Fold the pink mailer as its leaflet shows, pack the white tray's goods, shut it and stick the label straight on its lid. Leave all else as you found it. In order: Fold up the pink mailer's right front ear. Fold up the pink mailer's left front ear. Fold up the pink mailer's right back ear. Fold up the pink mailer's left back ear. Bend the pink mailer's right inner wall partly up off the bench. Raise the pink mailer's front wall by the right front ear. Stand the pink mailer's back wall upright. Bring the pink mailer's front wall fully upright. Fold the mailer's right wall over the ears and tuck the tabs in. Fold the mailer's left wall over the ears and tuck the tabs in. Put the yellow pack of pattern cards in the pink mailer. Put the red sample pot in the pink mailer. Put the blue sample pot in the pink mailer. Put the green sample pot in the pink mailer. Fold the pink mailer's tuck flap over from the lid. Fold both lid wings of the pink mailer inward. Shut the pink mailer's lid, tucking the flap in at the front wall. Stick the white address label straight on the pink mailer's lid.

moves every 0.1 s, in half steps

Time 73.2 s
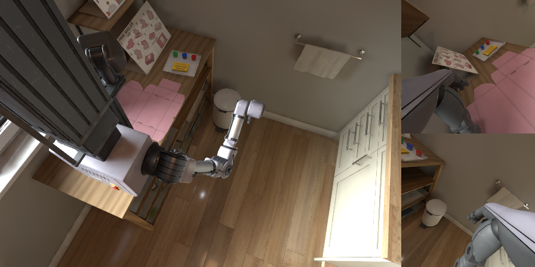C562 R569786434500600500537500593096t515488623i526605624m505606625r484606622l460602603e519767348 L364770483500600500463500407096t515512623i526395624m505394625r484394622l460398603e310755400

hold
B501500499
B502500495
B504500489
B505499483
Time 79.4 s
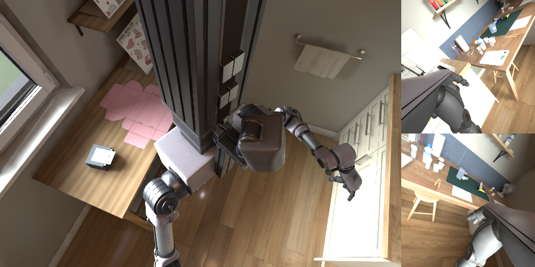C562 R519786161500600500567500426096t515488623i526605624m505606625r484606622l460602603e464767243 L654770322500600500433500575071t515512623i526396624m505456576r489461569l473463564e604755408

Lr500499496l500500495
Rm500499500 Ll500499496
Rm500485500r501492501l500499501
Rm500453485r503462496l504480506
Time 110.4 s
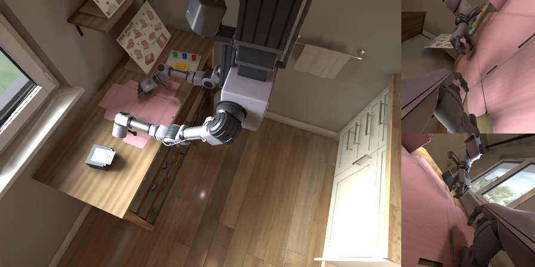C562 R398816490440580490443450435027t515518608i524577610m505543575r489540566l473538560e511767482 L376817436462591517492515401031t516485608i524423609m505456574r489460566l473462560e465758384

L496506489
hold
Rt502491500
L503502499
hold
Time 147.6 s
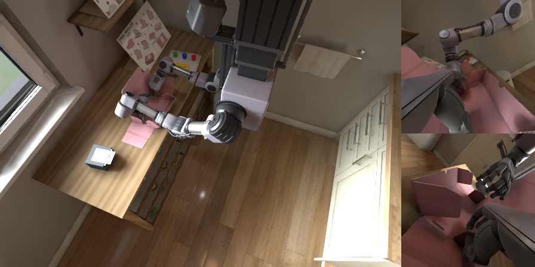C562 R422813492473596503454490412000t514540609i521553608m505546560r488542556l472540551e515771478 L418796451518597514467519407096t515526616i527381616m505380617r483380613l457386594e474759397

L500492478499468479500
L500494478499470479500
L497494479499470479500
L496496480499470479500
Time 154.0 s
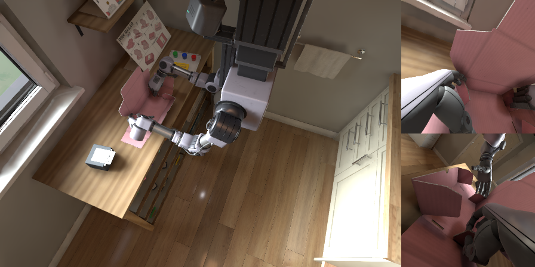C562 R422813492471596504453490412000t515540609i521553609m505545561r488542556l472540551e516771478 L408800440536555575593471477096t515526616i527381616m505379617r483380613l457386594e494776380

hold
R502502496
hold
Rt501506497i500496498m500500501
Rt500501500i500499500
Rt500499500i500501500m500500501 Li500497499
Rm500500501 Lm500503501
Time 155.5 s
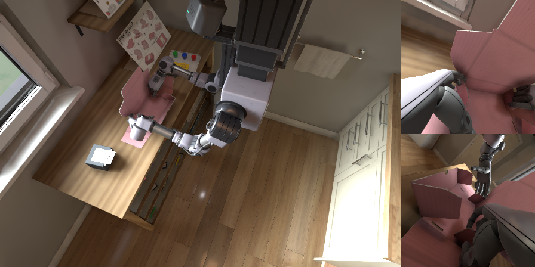C562 R422812492471596504454490412014t516526609i523566610m505544568r489541561l473537557e516771477 L409801440536555575593471477096t515526616i527381616m505380617r483380613l457386594e494776379

Rm500500511
Rm500502510
Rm500503510
Rm500503508
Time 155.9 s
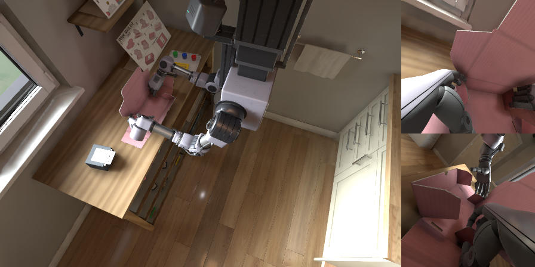C562 R422811492470595504454489412015t515525608i523568610m505542575r489540566l473538559e516771477 L408801440536555575593471477096t515526616i527381616m505380617r483380613l457386594e494776379

R503516499500500496500m500503507 Li500496498
R505520498497500492500
R506516496497498492500
R506502496m500503506
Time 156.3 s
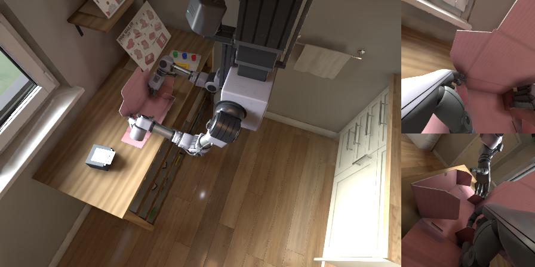C562 R422811492472596502454489412015t515525608i523569610m505543576r489540566l473538559e516771478 L408801440536555575593471477096t515526616i527382616m505380617r483380613l457386594e494776379

R506482496i500498499
R504460495
R512440494497500501500m500499497
R525434490496500503500m500498494
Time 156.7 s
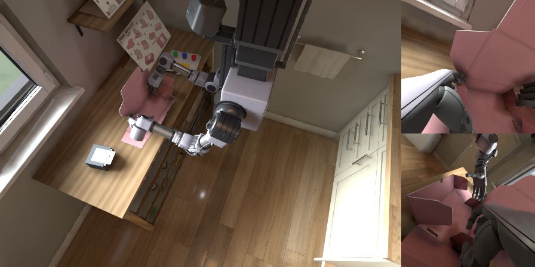C562 R423805491473596502454489412016t515525608i523567609m505546581r489540566l473538559e516771478 L408801440536555575593471477096t515526616i527381616m505380617r483380613l457386594e494776379

R542442482493500505500m500498494
R558450472489500510500i500501500
R567474468487500509500
R564502469489500510500
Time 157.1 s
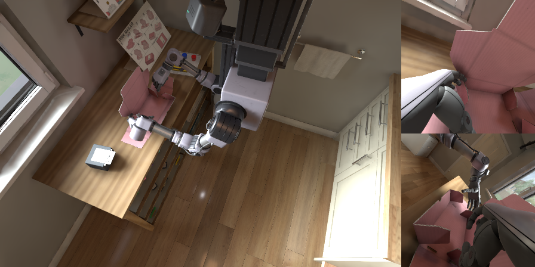C562 R434792486467594496455480413015t516526608i523568609m505543575r489540566l473538559e526776477 L408801440536555575593471477096t515526616i527381616m505380617r483380613l457386594e494776379

R549520477489500508500
R531526486
R513522495497500501500 Li500496498m500503502
hold
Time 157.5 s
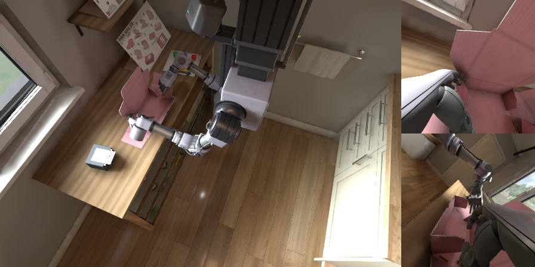C562 R441797482463592491456474414015t515525608i523568609m505543574r489540566l473538559e537779476 L408801440536555575593471477096t515526616i527381616m505380617r483380613l457386594e494776379

hold
hold
hold
hold
R501502498 Li500497498
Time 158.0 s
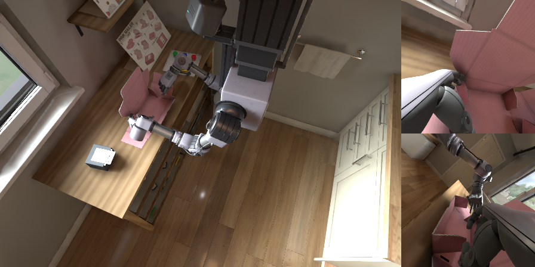C562 R441797482463592491456474414015t515525608i523568609m505543574r489540566l473538559e537779476 L408801440536555575593471477096t515526616i527381616m505380617r483380613l457386594e494776379

R499502497
hold
hold
hold
R503510499
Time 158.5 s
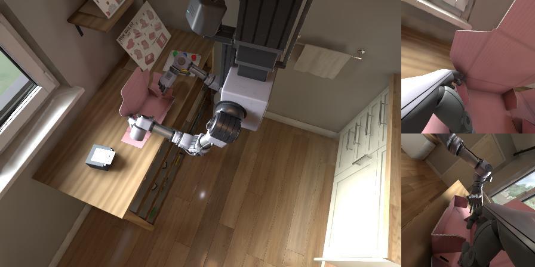C562 R440797482463592491456474414015t515525608i523568609m505543574r489540566l473538559e536779476 L408801440536555575593471477096t515526616i527381616m505380617r483380613l457386594e494776379

R500520500504498497500
R500530500509498495500
R497534501510498494500 Lm500503501
R500532500507498495500
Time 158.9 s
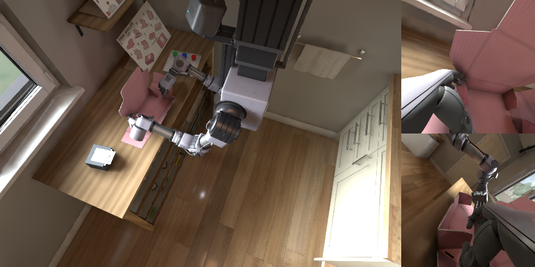C562 R440803483466594495456479413015t515525608i523568609m505543574r489540566l473538559e535779473 L408801440536555575593471477096t515526616i527381616m505380617r483380613l457386594e494776379

R499524502506500496500
R500514500
hold
hold
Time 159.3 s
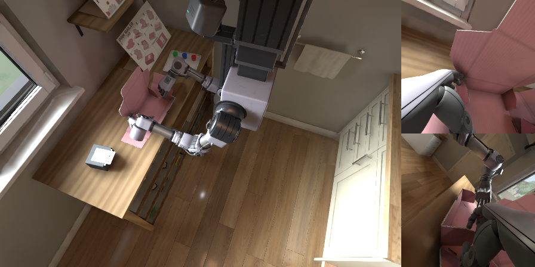C562 R439805483467594498456482412015t515525608i523568609m505544573r489540566l473538559e533779472 L408801440536555575593471477096t515526616i527381616m505380617r483380613l457386594e494776379

Li500496498
Rt500501500i500499500
Rt500505500i500495500
hold
Ri500495500
Ri500495500 Li500496499
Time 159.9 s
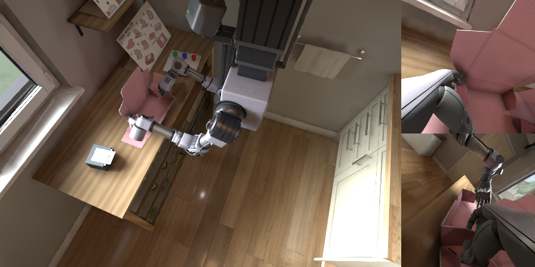C562 R439805483467594498456482412008t516530608i522562609m505544573r489540566l473538559e533779472 L408801440536555575593471477096t515526616i527381616m505380617r483380613l457386594e494776379

Rt500501500i500495500
Rt500502500i500495500
Rt500503500i500495500
Rt500504500i500495500
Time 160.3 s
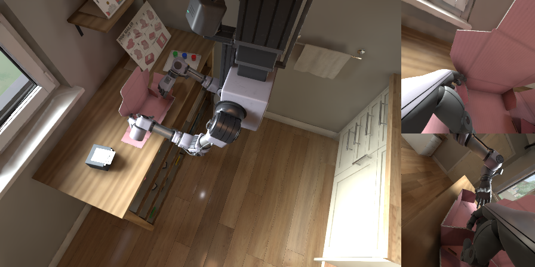C562 R439805483467594498456482412002t516533608i522556610m505544573r489540566l473538559e533779472 L408801440536555575593471477096t515526616i527381616m505380617r483380613l457386594e494776379

Rt500504500i500495500 Li500497498
Rt500504500i500501500
Rt500504500
Rt500504500 Li500497498
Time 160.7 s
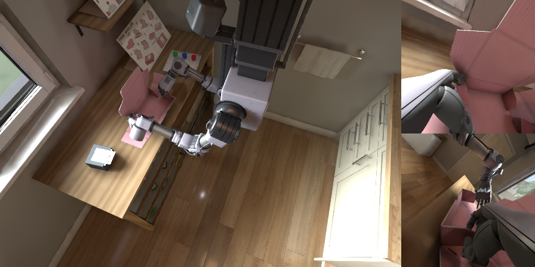C562 R439805483467594498456482412000t516537609i522556610m505543573r489540566l473538559e533779472 L408801440536555575593471477096t515526616i527381616m505380617r483380613l457386594e494776379

Rt500504500
Rt500504500
Rt500500499i500499500 Li500497498
Rt500502498i499496498m500501500
Rt501506496i500493496m500500497r500500497l500500498
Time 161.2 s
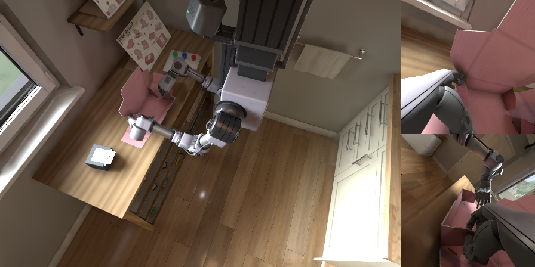C562 R439805483467594498456482412000t516541608i522555609m505544573r489540566l473538559e533779472 L408801440536555575593471477096t515526616i527381616m505380617r483380613l457386594e494776379

Rt501509495i499490494
Rm500500497r500500497l500500497
Rm500500497r500500497
Rm500500497l500500498
R499504502499498497500m500500497r500500497l500500498 Lm500502502
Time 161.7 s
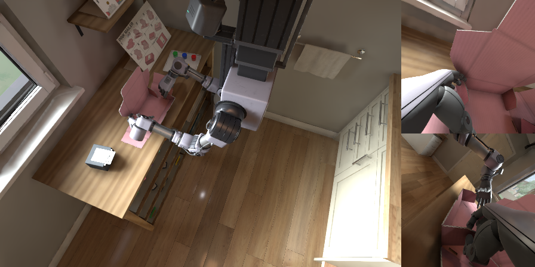C562 R439806483467594498456483412000t515541607i522554609m505544568r489540561l473538556e534779472 L408801440536555575593471477096t515526616i527381616m505380617r483380613l457386594e494776379

R492506503498498495500m500500497r500501497l500500498
R482510509495498491500
R475514510493498488500m500500497r500501497l500501498
R471520515492498485500
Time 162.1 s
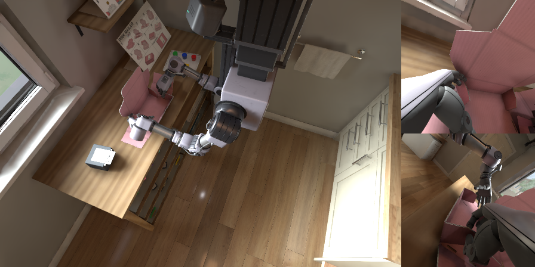C562 R436807485473596495456483412000t515541607i522555609m505544565r488541558l473538553e527777475 L408801440536555575593471477096t515526616i527381616m505380617r483380613l457386594e494776379

R469526514492498485500
R475528510493498488500t502508497m500501499r500501499l500501499
R481528507495498491500 Lm500502501
R489522504498498495500t502504499i500494497m500501499r500501499l500501499
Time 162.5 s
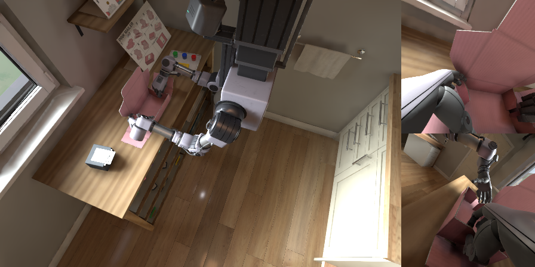C562 R431812487482598489456483412000t515542607i522555609m505545563r488542556l473539552e518772480 L408801440536555575593471477096t515526616i527381616m505380617r483380613l457386594e494776379

R495516502499500497500t502505498i499493496l500501499
Rt502507497
R502508501500500500500t502508497i500492496 Li500497499
R503508499 Lm500502501
hold
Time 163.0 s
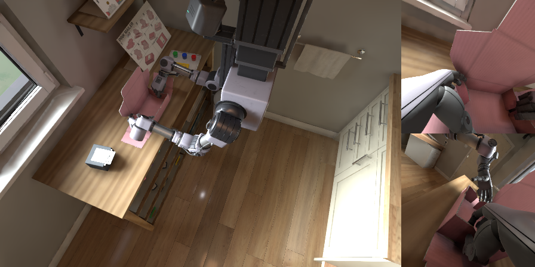C562 R429814488484598489456483412000t516541607i522555609m505545563r488543555l472540551e516771481 L408801440536555575593471477096t515526616i527381616m505380617r483380613l457386594e494776379

hold
L508520493498498495500
L511524492500498500500
L512528493504498506500
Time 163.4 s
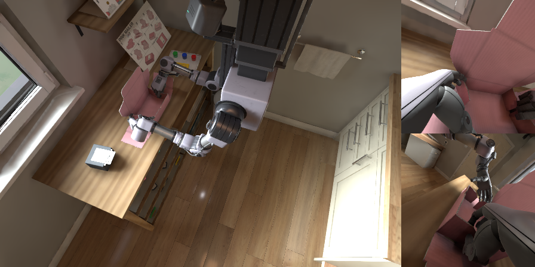C562 R429814488484598489456483412000t516541607i522555609m505545563r488543555l472540551e516771481 L409802440533555576594476476096t515526616i528380616m505380617r483380613l457386594e495777379

L515532492506498512500m500502501
L512534493506498516500m500502500
L509534495506498514500
L504530495505498509500i500501500
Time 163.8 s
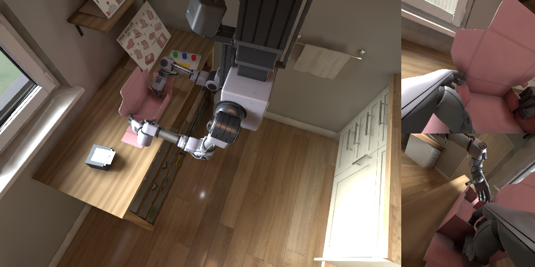C562 R429814488484598489456483412000t516541607i522555609m505545563r488543555l472540551e516771481 L409805440523555580597495476096t515526616i528378614m505381616r483380613l457386594e501779376

L504526495503498504500m500501501
Li500503501
Li500503502
Li500504502m500500501
Lt497500500m500499501
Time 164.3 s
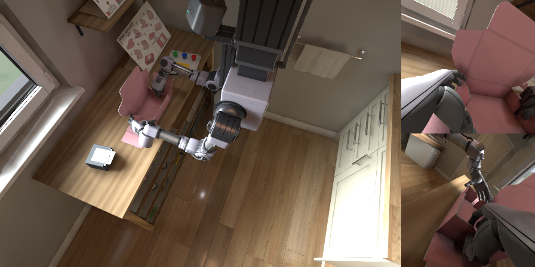C562 R429814488484598489456483412000t516541607i522555609m505545563r488543555l472540551e516771481 L409806439521554581597498476096t517527616i528378614m505382617r483380613l457386594e502779375

R503502499 L505518498i499505503
Lt496499500
Li499506503m500498501
R501502498
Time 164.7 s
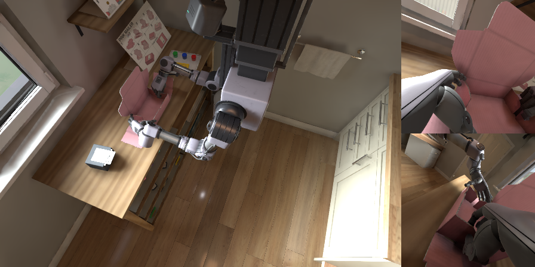C562 R429813488485598489456483412000t515542607i522555609m505545563r488543555l472540551e516771481 L409806439521554581597498476096t516527616i528379615m505382617r483380613l457386594e502779375

R503500499 Lt496499500i499506503m500497500
Li499506503
Lt495500500i499507503m500495499
hold
Li499507504
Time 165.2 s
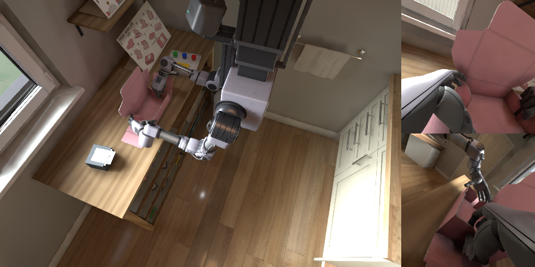C562 R429813488484598489456483412000t515542608i522554609m505545563r488543555l472540551e517771481 L409806439521554581597498476096t515528616i528379615m505383618r483380613l457386594e502779375

Rt501504498i500496498 Li499508504m500494499
Rt500499500i500499500 Lt496497501m500493498
Ri500501500
Rt500499500 Lt495496501i499509504
Rt500499500i500502500 Lm500494498
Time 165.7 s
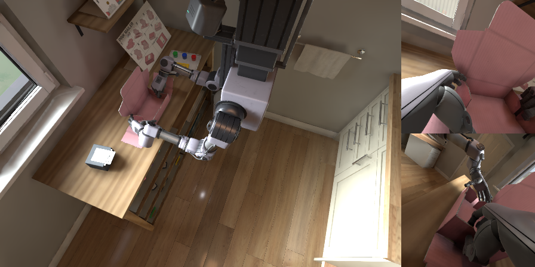C562 R429813487484598489456483412000t515540608i522556609m505545563r488543555l472540551e517771481 L409806439521554581597498477096t515526616i528380615m505380617r483380613l457386594e502779375

R500502500t500498500i500502500 Li499509504
Rt500494500i500505500m500500501r500500501l500500501
Rt500490501i501508500m500499505r500499505l500499504 Lt495500500i499509504
Rt500488501i501510500m500498507l500499504 Li499509504m500499500
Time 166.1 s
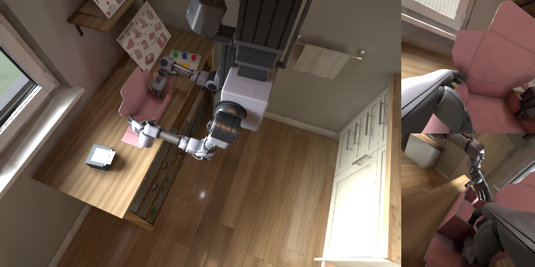C562 R429813487484598489456483412003t515535608i522561609m505545564r488542557l472540552e516771481 L409806439520554582597498477096t515525617i527381616m505376616r483380613l457386594e503779375

Rm500498508r500499505l500499505 Lm500501500
Rm500500506r500499505l500499504 Lm500502500
Rm500500502r500499505l500499504
R503504499t501499500m500500503r500499504 Lm500503501
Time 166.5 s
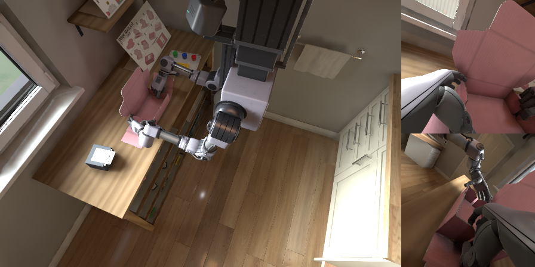C562 R429813488484598489456483412014t515526609i523568609m505543572r489541564l473538558e516771481 L409806439520554582597498477096t515528616i527382616m505376615r483380613l457386594e503779375

R503506499m500500503 Lm500504502
R503498499m500501504 L507520499498502495500t496496501i499506503m500505502
R503486499m500501504 Lm500505502
R504468502 Lm500506502
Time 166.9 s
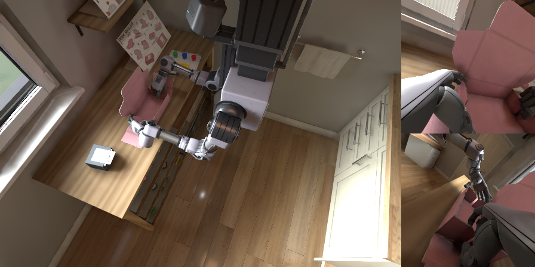C562 R429813487484598489456483412015t516525609i523568609m505544575r489540566l473538559e516771481 L409806439520554582597498477096t515526617i527382617m505377616r483380613l457386594e503779375

R504452506497500501500m500500499 Lt495499500
R507442517495500502500 L507518499i499506503m500506503
R513434528492500503500 Lt495500500i499505503
R517430539487500505500 Li499505502
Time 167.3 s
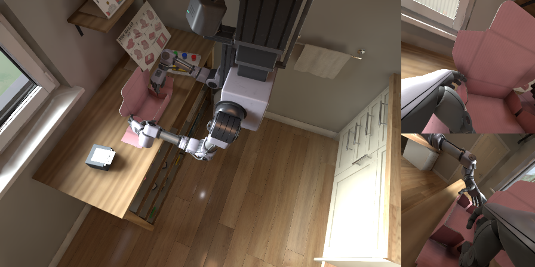C562 R431799491483597485456479413015t516525609i523568609m505544575r489540566l473538559e518770486 L409806439520554582597498477096t515525617i527382617m505379617r483380613l457386594e503779375

R520432545484500506500 Lt495500500m500505502
R519444540487500505500
R512462526492500503500 Li500504502
R506482514495500502500 Lm500506502
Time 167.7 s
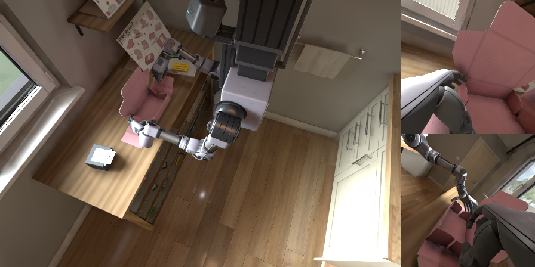C562 R434787498479595477457470415015t516525609i523568609m505544574r489540566l473538559e521768498 L409806439520554582597498477096t515528616i527382617m505379617r483380613l457386594e503779375

R504494506 Lt495497501
Li500503501
Lt495496501
hold
Rt500499501i500501503m500500501
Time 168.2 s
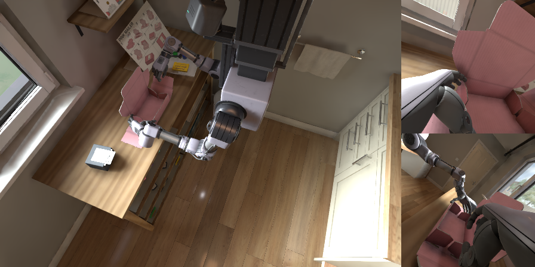C562 R434786499479595476457469415015t516525609i523568609m505544574r489540566l473538559e522767499 L409806439520554581597498477096t515525617i527382616m505380617r483380613l457386594e503779375

Rt499493508i501510511m500501513r500499506l500499502
Rt499479515i502524516m500512534r501500526l501497517 Li500502502
Rt500472513i503532511m500542546r499526550l498513541 Lt494500500m500506503
Rt500472506i502526503m500553535r495563547l491547545 Li500502501
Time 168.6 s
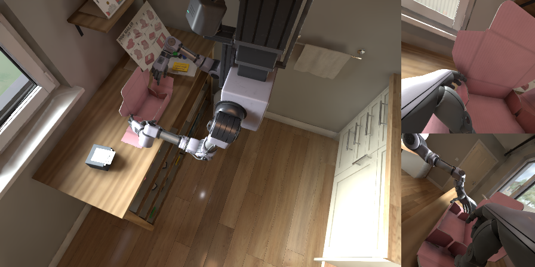C562 R434786499479595476457469415053t515506623i525593626m505557610r489541595l474536580e522767499 L409806439520554582597498477096t515525617i527382617m505380617r483380613l457386594e503779375

Rm500544515r495564527l487566523 Lm500506502
Rm500526502r497534506l490550502
Rt500497499m500513500r499514498l496520495 Lt495497501
Rl499503499
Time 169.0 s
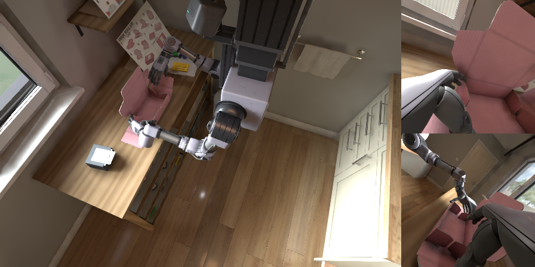C562 R434786499479595476457469415096t515489623i526604625m505604625r484601623l461600604e522767499 L409806439520554581597498477096t515528616i527381616m505381617r483380613l457386594e503779375

Rm500502500l499502499 Li500502501
hold
R502500501t500506502i500498501m500498500r500498500l500501500
R504496506t500510502i499494501m500495500r500495500l501497502 L504520500t496497501m500504502
R505494513501500503500t500512501i499491501m500492500r501492500l501494503
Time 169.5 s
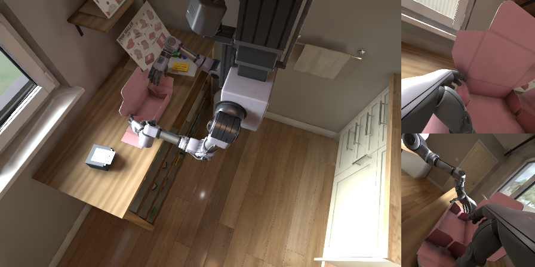C562 R434786500479595476457469415095t515493625i526601626m505604625r484603622l461601604e522767500 L409806439520554581597498477096t515527616i527381616m505381617r483380613l457386594e502779375

R509490527499502506500t500511500i499490500m500490500r501490500l502493504 L502520501t496496501
R512490539497502510500t500509499i499491499m500489500r501489500l502492503 L501520503
R516498550496504513500t500509500i499491500m500489500r501489500l502492503 L501520503m500503501
R517506553493504514500t500509500i499491500m500489500r501489500l502492502 L502520501t495499500
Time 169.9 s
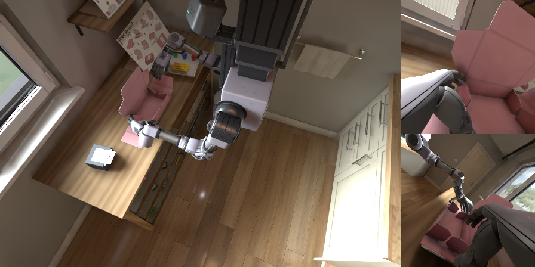C562 R436784507472593475458465416068t515507624i524589625m505591625r485590622l463590608e528766507 L408806440520554581597499477096t515524617i527381616m505382618r483380613l457386594e502779375

R517514553489502514500i499490500m500489500r501489500l502492501 L502520501m500502501
R515518552488502516500t500504500i499492500m500490500r500495500 Lt495500500
R514522549488502516500t500503500i500497500m500495500r500495500l501496500 Lt495500500m500501501
R516526545486502515500t500503500i500498500m500497500r500497500l501496500 Lt494500500
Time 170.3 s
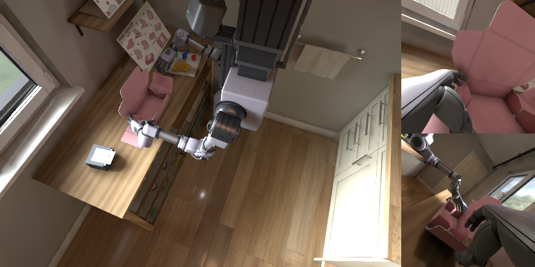C562 R439787517462587469461454420051t515513625i523579626m505579626r486581622l465582609e535762516 L408806440520554581597499477096t515526617i528381616m505382617r483380613l457386594e501779375

R513528542486504515500t500503500l501496500
R513532542486504515500t500505499i500495499m500497499 Lm500500501
R509538536489502514500t500501500i500499500m500499500l500500499
R508542530489502514500l500499500 Lm500499500
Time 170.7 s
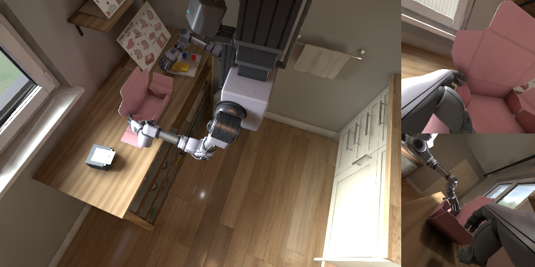C562 R441794527450577460466440427043t515518624i523575625m505577625r486578622l465578609e536759520 L408806440521554581597498477096t515528616i528380616m505382618r483380613l457386594e501779375

R505546518490502511500 Lt495496501
R501544507495502506500 Li500504502
R498534499496500503500 Lt495496501m500499500
R499522497l500501500
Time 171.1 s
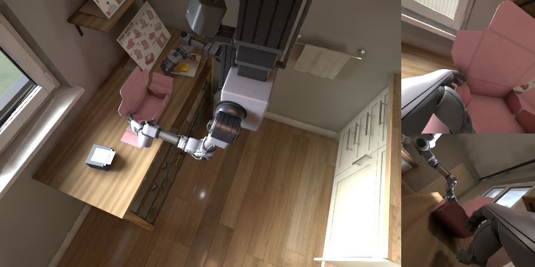C562 R441803529445571456469434431046t515516625i523577626m505577625r486578622l466577609e530757520 L408806440521554581597498477096t515525617i528380615m505381617r483380613l457386594e501779375

R501510498500500500500 Lm500498500
hold
Lt494500500
Li499505503m500497500
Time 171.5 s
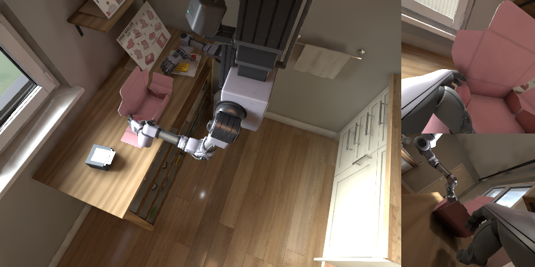C562 R441804529445571456470434431046t515516625i523577626m505577625r486578622l465578609e529757520 L408806440521554581597498477096t515526616i528380615m505381617r483380613l457386594e501779375

hold
hold
Lt495497501i499506503m500497499
R499500502
hold
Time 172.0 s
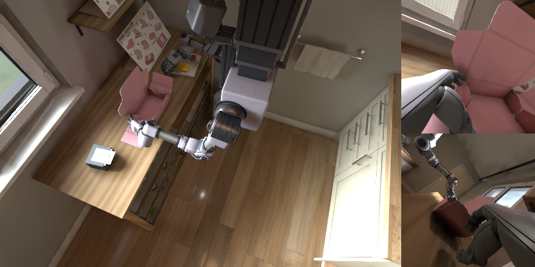C562 R441804529445571456469434431046t515516625i523577626m505577625r486578622l465578609e529757520 L408806440521554581597498477096t515527616i528380616m505381617r483380613l457386594e501779375

Lt495497501i499507503m500496499
hold
Lt495496501
hold
L502520501
